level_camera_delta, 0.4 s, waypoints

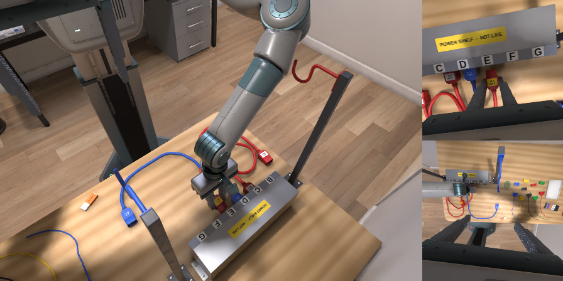R -204 267 308, 0 100 0, -84 0 -55, 128. L 19 750 337, 5 100 -6, -78 1 -63, 33. Camera 1595, 0 79 61, 100 0 0

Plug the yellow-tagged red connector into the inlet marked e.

R500500500500500500500 L507507494493501494467
